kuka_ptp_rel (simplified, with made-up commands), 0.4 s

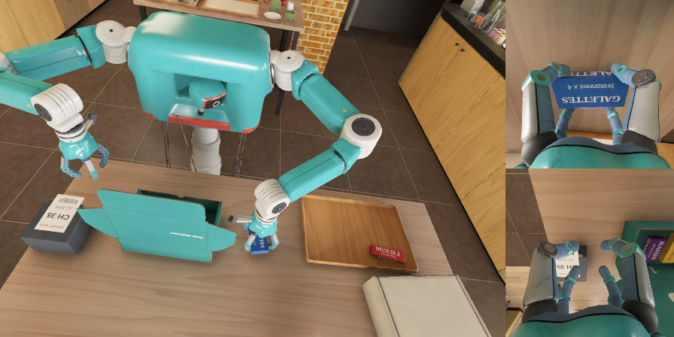R joints 67 61 -52 117 91 -101 23, 402 -240 1026, -1 -1 -100, 70 71 -1, 46, tips 0 -29 123, 30 0 123, 0 30 123, -29 0 123. L joints 73 57 -83 99 -95 72 -66, 464 250 883, 0 -2 -100, -56 -83 1, 76, tips 0 48 123, 44 0 123, 0 -42 123, -40 0 123. Torso joints 478. Base. Camera 857 166 1636, -66 5 -75, -8 99 13

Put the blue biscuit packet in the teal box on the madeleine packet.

R: PTP_REL {A1 0.06, A2 -0.04, A3 0.00, A4 -0.05, A5 0.03, A6 -0.05, A7 0.02}
R: GRIP(45.5)
L: PTP_REL {A1 7.65, A2 3.35, A3 2.25, A4 3.24, A5 7.26, A6 6.03, A7 0.63}
L: GRIP(61.6)
